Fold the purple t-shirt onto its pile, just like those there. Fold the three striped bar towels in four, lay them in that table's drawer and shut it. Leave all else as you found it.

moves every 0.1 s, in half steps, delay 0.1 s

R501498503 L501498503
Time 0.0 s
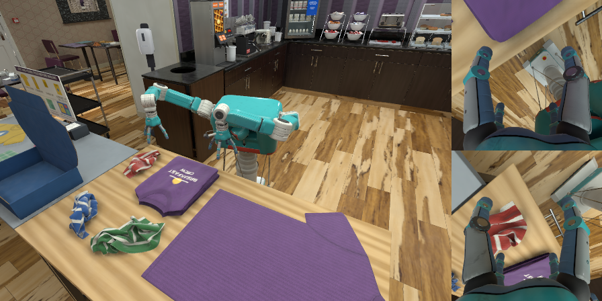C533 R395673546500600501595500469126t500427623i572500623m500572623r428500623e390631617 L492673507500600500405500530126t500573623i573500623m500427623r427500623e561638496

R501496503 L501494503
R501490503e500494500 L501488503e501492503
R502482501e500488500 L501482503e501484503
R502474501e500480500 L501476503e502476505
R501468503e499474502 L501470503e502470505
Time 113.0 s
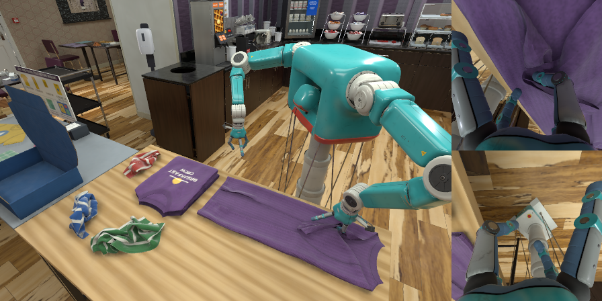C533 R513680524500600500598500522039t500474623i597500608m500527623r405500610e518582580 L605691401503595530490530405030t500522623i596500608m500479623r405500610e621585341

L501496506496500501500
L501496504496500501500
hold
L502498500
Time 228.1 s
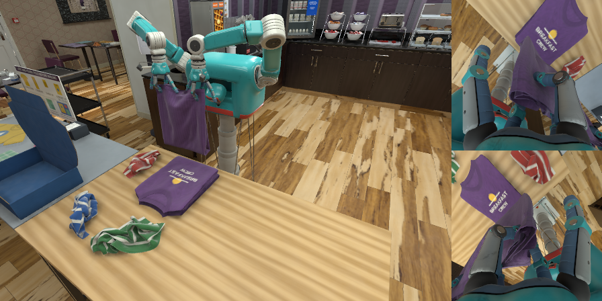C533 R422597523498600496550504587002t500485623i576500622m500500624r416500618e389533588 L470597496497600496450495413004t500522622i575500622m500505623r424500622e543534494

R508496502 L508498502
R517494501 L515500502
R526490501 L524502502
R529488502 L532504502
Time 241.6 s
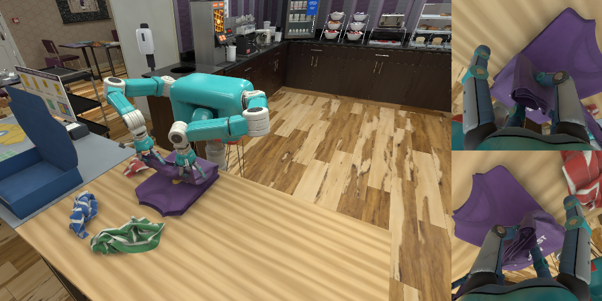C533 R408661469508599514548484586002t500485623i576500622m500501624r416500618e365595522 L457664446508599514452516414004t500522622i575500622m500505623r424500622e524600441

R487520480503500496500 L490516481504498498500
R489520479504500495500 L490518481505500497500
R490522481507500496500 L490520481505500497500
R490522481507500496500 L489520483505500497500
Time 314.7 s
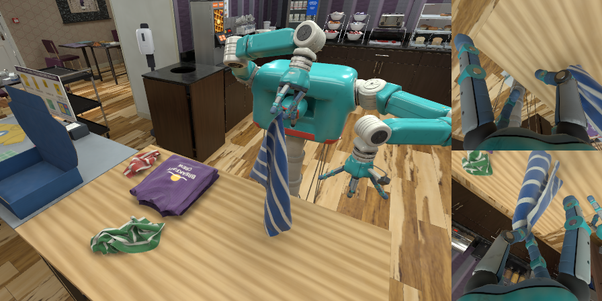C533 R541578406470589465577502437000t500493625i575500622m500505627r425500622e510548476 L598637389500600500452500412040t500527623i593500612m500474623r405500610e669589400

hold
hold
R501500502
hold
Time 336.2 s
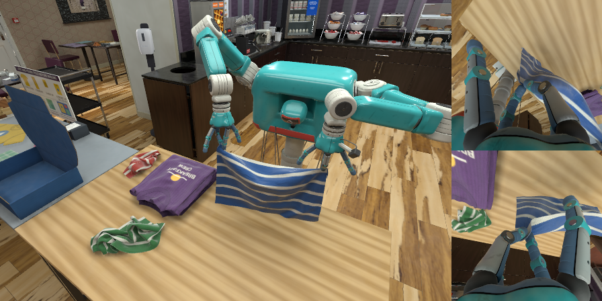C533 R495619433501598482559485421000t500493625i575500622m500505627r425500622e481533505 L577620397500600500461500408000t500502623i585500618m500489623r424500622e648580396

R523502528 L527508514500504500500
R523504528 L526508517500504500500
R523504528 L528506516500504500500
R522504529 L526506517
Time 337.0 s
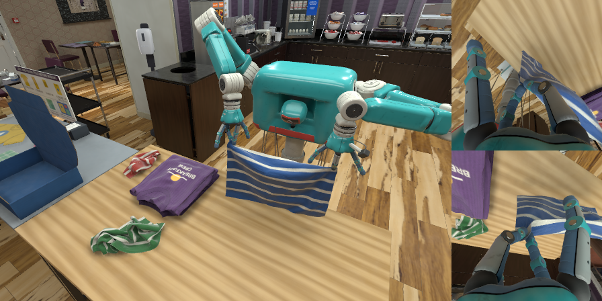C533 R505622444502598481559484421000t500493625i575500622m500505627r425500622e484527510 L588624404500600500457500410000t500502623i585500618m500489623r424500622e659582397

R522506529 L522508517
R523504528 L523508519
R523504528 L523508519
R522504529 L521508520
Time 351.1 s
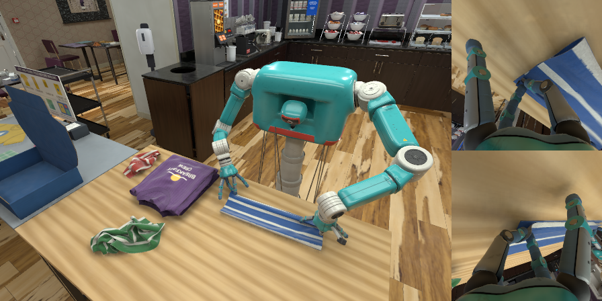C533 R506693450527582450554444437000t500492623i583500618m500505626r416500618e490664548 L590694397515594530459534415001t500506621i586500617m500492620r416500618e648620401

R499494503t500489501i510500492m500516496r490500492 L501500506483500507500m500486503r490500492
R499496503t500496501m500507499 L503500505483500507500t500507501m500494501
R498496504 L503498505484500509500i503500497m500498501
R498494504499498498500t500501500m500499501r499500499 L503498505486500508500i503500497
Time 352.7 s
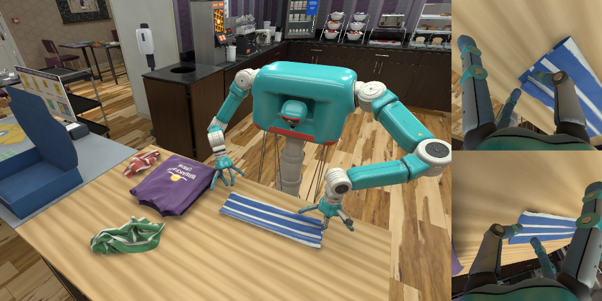C533 R500683455525586455566451443022t500482623i596500608m500518623r404500608e481659547 L592685398502600504457505410033t500523623i591500613m500477623r404500608e661612400

R492458502503476521500 L510458494495496503500
R494462501504474519500 L509462492497498502500
R493464500504474519500 L511464491498498501500
R493464500506472518500 L509466492498496501500
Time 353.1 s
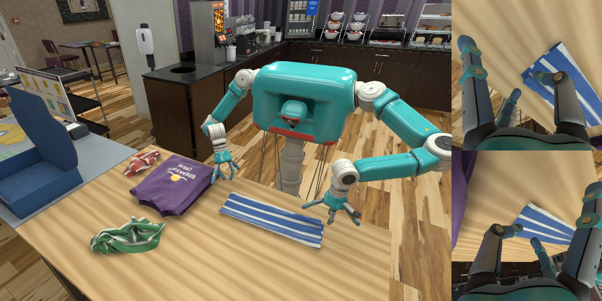C533 R498675455519590461582463456022t500482623i596500608m500518623r404500608e473653541 L594676396500600501459501409033t500523623i591500613m500477623r404500608e665607400

R496466500505472516500 L508466490
R495468499505472516500 L507468491500496500500
R495468499506472515500 L508468490499496498500
R495468499505470513500 L508470490500496500500
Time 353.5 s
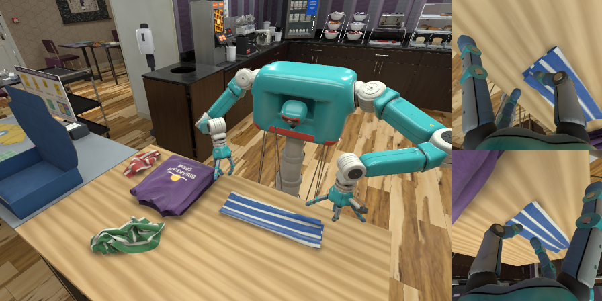C533 R496669455515594468593476473022t500482623i596500608m500518623r404500608e468647534 L596670394500600500462500407033t500523623i591500613m500477623r404500608e667603400

R495470499504470514500e469458474 L507470489500496500500
R497472499505472516500e464448475 L507472489500496500500
R497472499505472516500e470454473 L505474488500496500500
R498474497505474513500e476458475 L505478488500496500500
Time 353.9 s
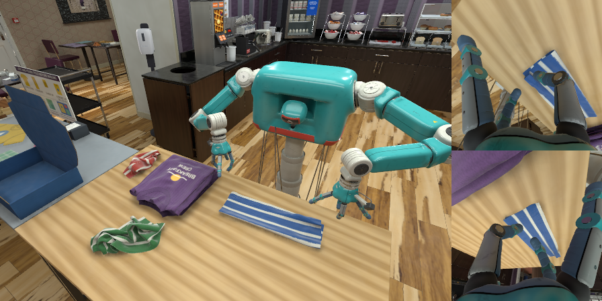C533 R495664455511596474599486491022t500482623i596500608m500518623r404500608e462640530 L597664392500600500464500407033t500523623i591500613m500477623r404500608e668601400

R498480497504478511500e476456479 L506480490500496500500
R499484498503482510500e484466484 L505484492
R500488500501486506500 L504490495500498500500
hold
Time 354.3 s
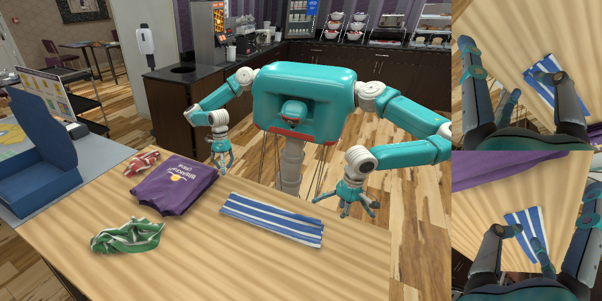C533 R494659454506598479599496509022t500482623i596500608m500518623r404500608e457630525 L598661389500600500467500406033t500523623i591500613m500477623r404500608e669598400

L500496500
R501498502500500500500
hold
E499501
E484501
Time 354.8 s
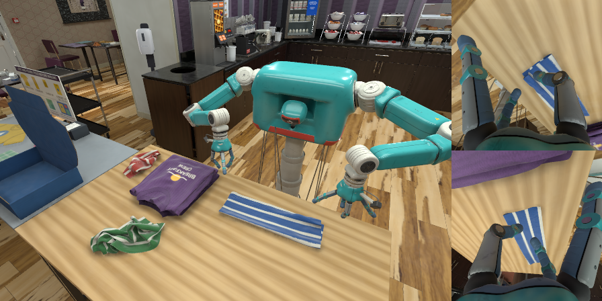C533 R494659454506598480599496511022t500482623i596500608m500518623r404500608e457630525 L598660389500600500467500405033t500523623i591500613m500477623r404500608e669598400

E457500
E423500
E391500
E369500
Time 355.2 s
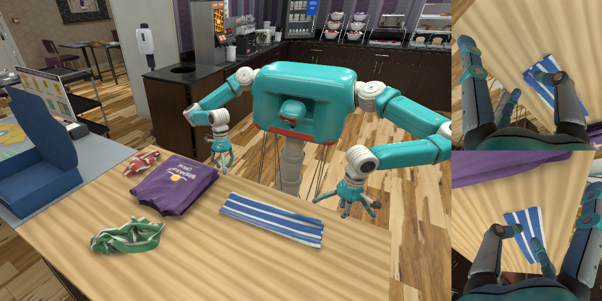C533 R494659454506598480599496511022t500482623i596500608m500518623r404500608e457630525 L598660389500600500467500405033t500523623i591500613m500477623r404500608e669598400

E360500
E364500
E381500
E410500
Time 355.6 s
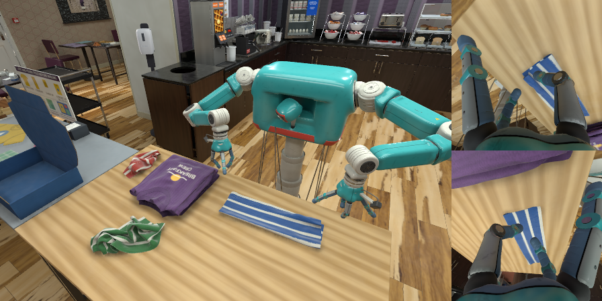C533 R494659454506598480599496511022t500482623i596500608m500518623r404500608e457630525 L598660389500600500467500405033t500523623i591500613m500477623r404500608e669598400

E445500
hold
hold
hold
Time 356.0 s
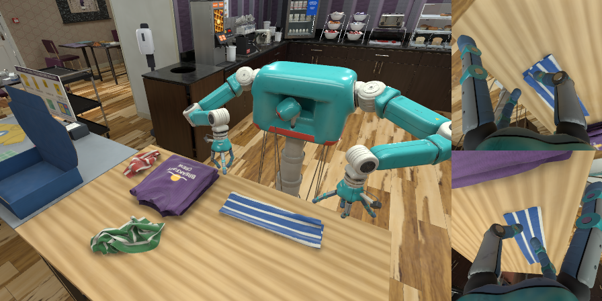C533 R494659454506598480599496511022t500482623i596500608m500518623r404500608e457630525 L598660389500600500467500405033t500523623i591500613m500477623r404500608e669598400

hold
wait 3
Re510514498
Re520528496
R498498504t500497500m500503500e522532498
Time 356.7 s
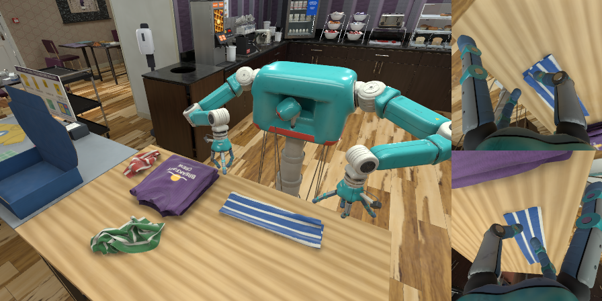C533 R494659454506598480599496511022t500482623i596500608m500518623r404500608e459633525 L598660389500600500467500405033t500523623i591500613m500477623r404500608e669598400

R482494512502496502500t500493500m500507500e498504512
R462492524504490506500e472470528
R442490537504486510500e462458546
R430488547504484510500
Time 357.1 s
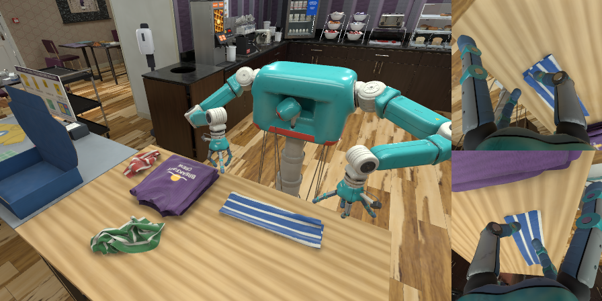C533 R488658458504598482599499516033t500476623i596500608m500523623r404500608e456630530 L598660389500600500467500405033t500523623i591500613m500477623r404500608e669598400

R426490553506482510500
R428492555508480510500
R430492555506480512500
R433494557506482512500
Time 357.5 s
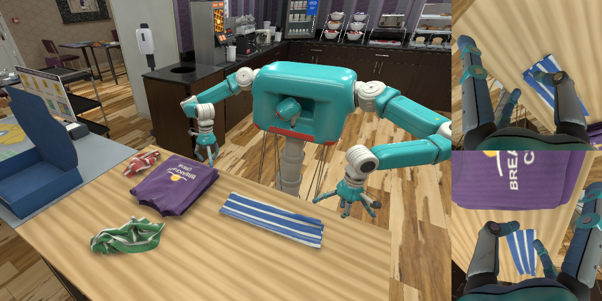C533 R472657469499599487595505530035t500476623i596500608m500525623r404500608e450622544 L598660389500600500467500405033t500523623i591500613m500477623r404500608e669598400

R437496557506482512500
R439496557506482510500
R441496557508482510500
R443496559506482512500
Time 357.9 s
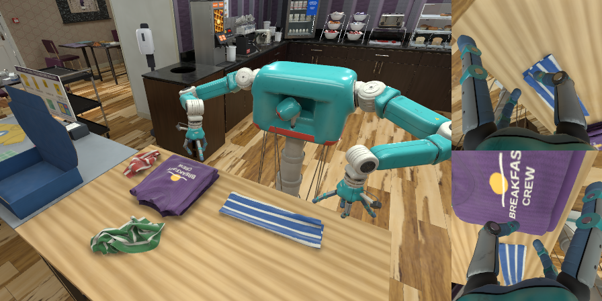C533 R458656481493599490590511543035t500476623i596500608m500525623r404500608e448614558 L598660389500600500467500405033t500523623i591500613m500477623r404500608e669598400

R443498561502482512500
R443500565498482510500
R443506571494482510500
R443510579492482510500
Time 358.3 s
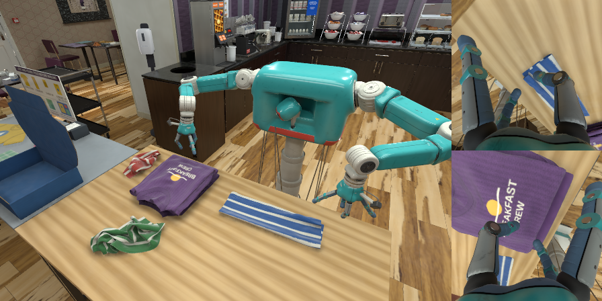C533 R445657494486598490582517555035t500476623i596500608m500525623r404500608e451602575 L598660389500600500467500405033t500523623i591500613m500477623r404500608e669598400

R451512574494484508500
R461514566494486508500e531450560 Le500500500
R465516562494486506500e535500562 Le500500500
R465522574494486506500e549552576
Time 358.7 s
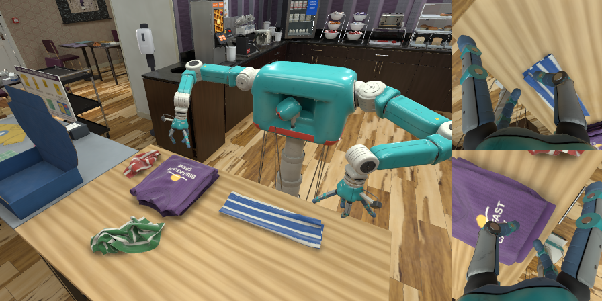C533 R435660509482597483573525563035t500476623i596500608m500525623r404500608e458592590 L598660389500600500467500405033t500523623i591500613m500477623r404500608e669598400

R463528588494484508500e559558579
R471532588494482510500
R481532578494482512500
R495536566492484510500
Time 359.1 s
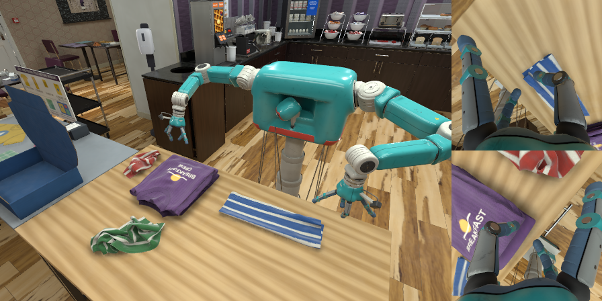C533 R428666526479595475563533571035t500476623i596500608m500525623r404500608e471602606 L598660389500600500467500405033t500523623i591500613m500477623r404500608e669598400

R507538556492486510500
R516544548490488510500
R522550542490492508500
R524562540488494508500
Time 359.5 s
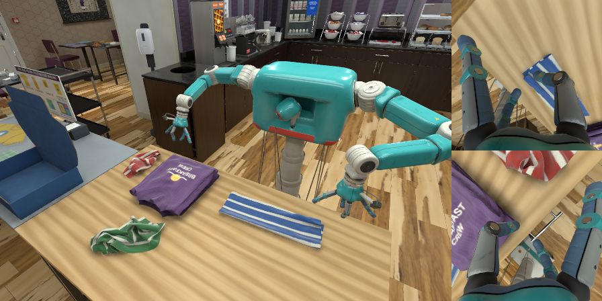C533 R430676537475591466553542574035t500476623i596500608m500525623r404500608e483608615 L598660389500600500467500405033t500523623i591500613m500477623r404500608e669598400

R522570538488494508500
R522578538488494508500
R522582538488494508500e542534510
R522582534490496508500e532530504
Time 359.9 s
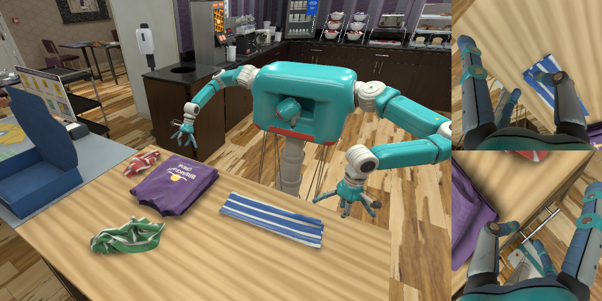C533 R435692545472586457547552572035t500476623i596500608m500525623r404500608e494616618 L598660389500600500467500405033t500523623i591500613m500477623r404500608e669598400

R520574530492496506500e524528500
R516558522492496504500e514522498
R510542516494498504500e506514498
R506522508e502508498
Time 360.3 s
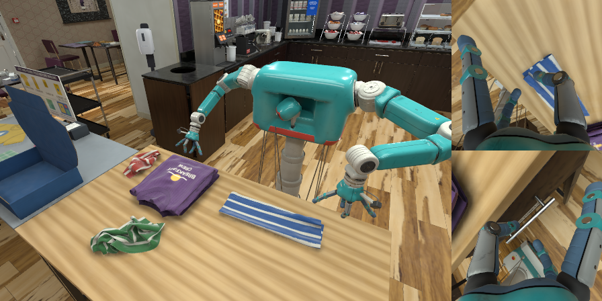C533 R438706551470581450542558569035t500476623i596500608m500525623r404500608e497621618 L598660389500600500467500405033t500523623i591500613m500477623r404500608e669598400

Re500502498
hold
hold
hold
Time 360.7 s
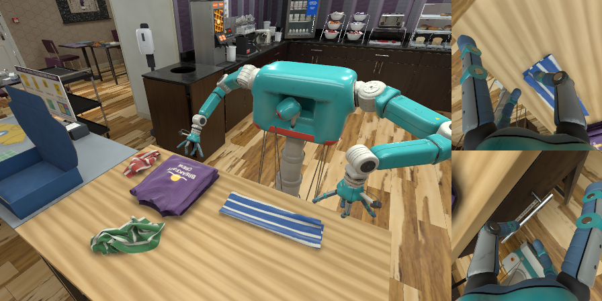C533 R439708551469581450542559569035t500476623i596500608m500525623r404500608e497621618 L598660389500600500467500405033t500523623i591500613m500477623r404500608e669598400

hold
R500504492
R500512484500498500500
R500520478
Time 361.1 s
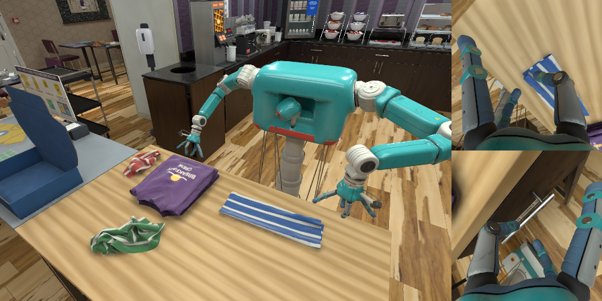C533 R439710549469581450542559569035t500476623i596500608m500525623r404500608e497623617 L598660389500600500467500405033t500523623i591500613m500477623r404500608e669598400

R500524476
R496526476
R492528478
R492526480
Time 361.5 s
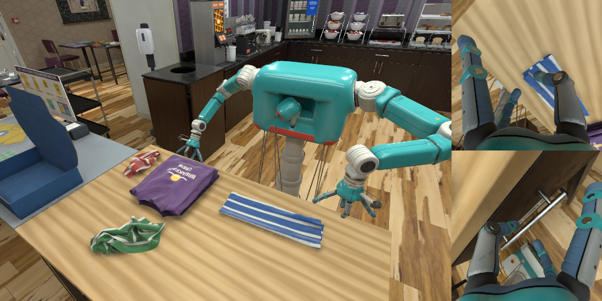C533 R438716544470581450541559569035t500476623i596500608m500525623r404500608e496630613 L598660389500600500467500405033t500523623i591500613m500477623r404500608e669598400

R492522484
R494518488
R494512492
hold
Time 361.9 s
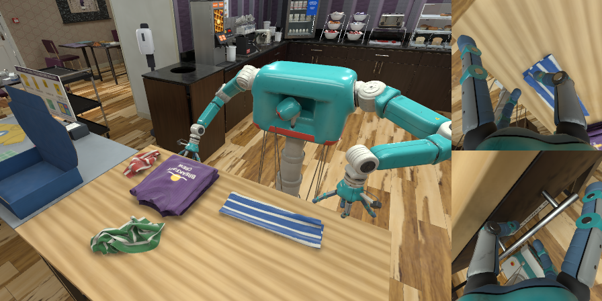C533 R436720541469581450541559569035t500476623i596500608m500525623r404500608e495634609 L598660389500600500467500405033t500523623i591500613m500477623r404500608e669598400

R500500500
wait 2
Rt500504500m500495500
Rt500505500m500494500
Rt500505500
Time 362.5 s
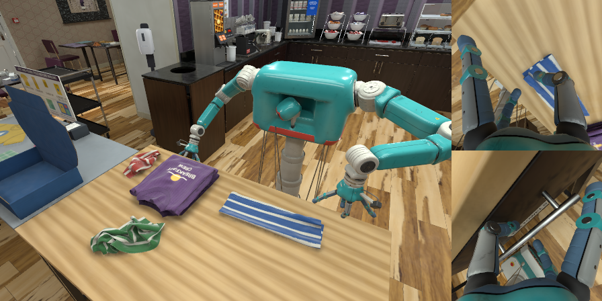C533 R436721541469581450541559569032t500478623i596500608m500523623r404500608e495635609 L598660389500600500467500405033t500523623i591500613m500477623r404500608e669598400

Rt500505500m500494500
Rt500505500m500494500
Rt500505500m500494500
Rt500505500m500494500
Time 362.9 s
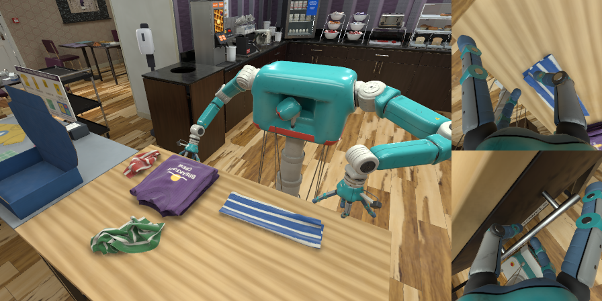C533 R436721541469581450541559569018t500484623i596500608m500516624r404500608e495635609 L598660389500600500467500405033t500523623i591500613m500477623r404500608e669598400

Rt500505500m500494500
Rt500505500
Rt500505500m500499499
Rt500505500
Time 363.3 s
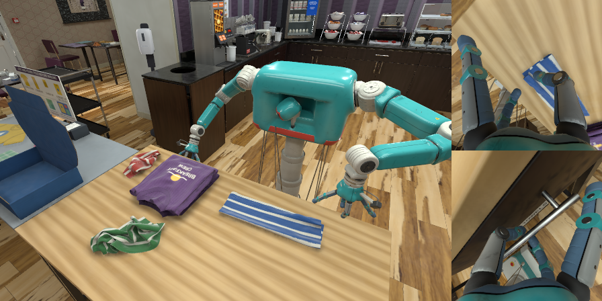C533 R436721541470581450541559570010t500489623i596500608m500512625r404500608e495635609 L598660389500600500467500405033t500523623i591500613m500477623r404500608e669598400

Rt500505497i500500501m500488494
Rt500513491i498500502m500475485r503500503
Rt500520484i495500504m500465473r505500504
Rt500522483i495500504m500465472r505500504
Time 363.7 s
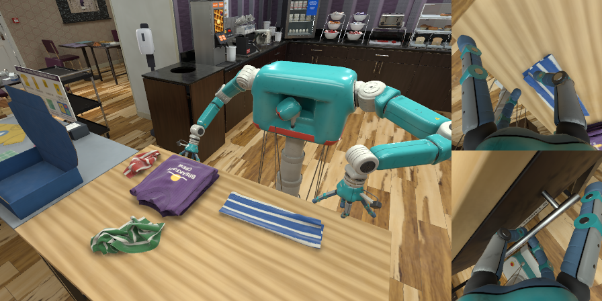C533 R436721541470581450541559570005t500492623i594500610m500511623r406500610e495635609 L598660389500600500467500405033t500523623i591500613m500477623r404500608e669598400

Ri495500504r505500504
Ri495500504r505500504
hold
Ri495500504r505500504
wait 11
R502494502
hold
hold
R502494504498500498500
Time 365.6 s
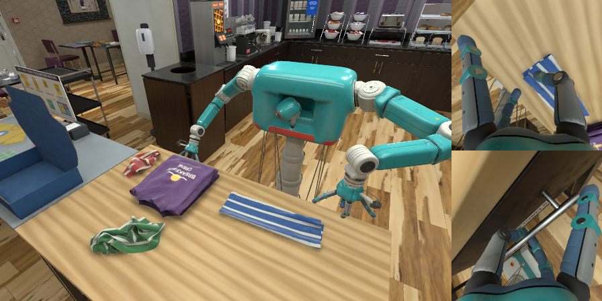C533 R436721541469581450541559570005t500492622i593500612m500511623r408500612e495635609 L598660389500600500467500405033t500523623i591500613m500477623r404500608e669598400

R506494508
R508494514500500500500
R512494520r505500504
R516494526
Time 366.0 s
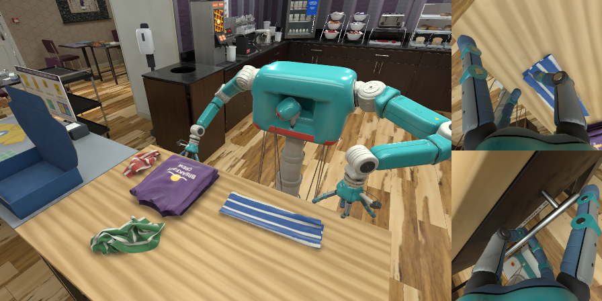C533 R436721541470580449542559569005t500491623i592500612m500510623r409500613e495634610 L598660389500600500467500405033t500523623i591500613m500477623r404500608e669598400

R518494532i495500504r505500504
R520494534i495500504r506500504
R520498532i494500504m500473476
R514504522t500519487i497500502m500482485
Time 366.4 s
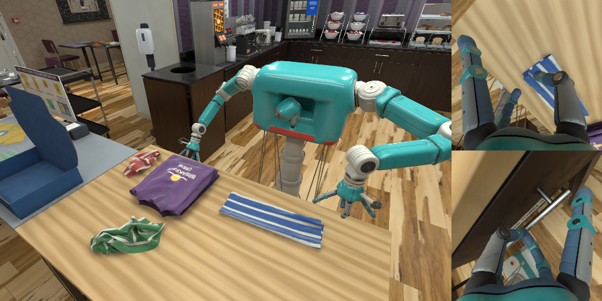C533 R440720547470581449542559569000t500492622i587500616m500498617r415500617e496630613 L598660389500600500467500405033t500523623i591500613m500477623r404500608e669598400

R510500518t500520486m500481484r502500501
R498496496t500502501i512500491m500505505r488500491
Rm500504505
Rt500504500
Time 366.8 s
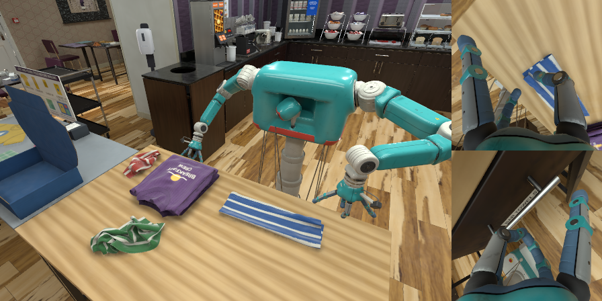C533 R440720547470581449542559569000t500491623i590500614m500500620r411500614e496630613 L598660389500600500467500405033t500523623i591500613m500477623r404500608e669598400

Rt500505498m500501501
Rt500513492i500500499m500486491r500500499
R502498502498500502500t500516490i499500501m500482487r502500501
R506498506492500504500t500507494i501500499m500492493r501500501
